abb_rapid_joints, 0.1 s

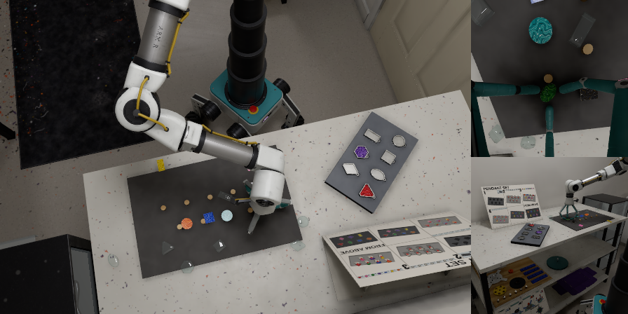R joints 22 60 -52 95 57 -69 -76, 446 -445 -8, 0 -1 -100, -29 96 0, 41, tips 0 -27 168, 24 13 167, -23 14 167. Torso joints 532. Base. Camera 544 -661 1242, -21 22 -95, 74 67 -1
MoveAbsJ [22.0,60.2,-52.5,95.3,57.2,-69.0,-76.0], vmax, fine, tool0;
g_MoveTo 40.8;
Set_thumb [0.0,-26.5,167.6];
Set_index [23.7,13.2,167.4];
Set_middle [-23.0,13.5,167.4];
Set_torso [532.2];
Set_base [0.0,0.0,0.0];

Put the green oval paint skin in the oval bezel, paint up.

MoveAbsJ [21.8,59.4,-52.8,94.2,56.5,-68.3,-76.2], vmax, fine, tool0;
g_MoveTo 40.9;
Set_index [23.7,13.3,167.3];
Set_middle [-22.7,13.0,167.2];
Set_base [0.0,0.2,0.0];
